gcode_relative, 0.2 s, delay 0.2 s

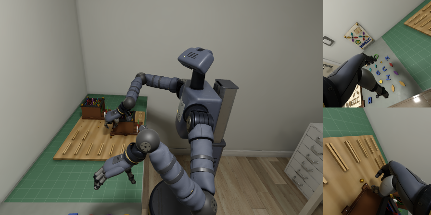R 540 -84 107, 13 -30 -95, 95 31 3, 14, tips 15 26 124, 16 67 125, 6 43 74, -10 40 66, -21 39 60. L 407 455 246, 0 0 -100, -100 0 0, 96, tips 15 12 123, 21 -106 124, 4 -106 125, -13 -107 122, -28 -104 102. Base. Camera 306 902 784, -7 -88 -46, -100 4 7

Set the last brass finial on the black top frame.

T1 G91 G1 X0.9 Y0.0 Z-9.4 A0.1 B-0.3 C-0.1 S14.3
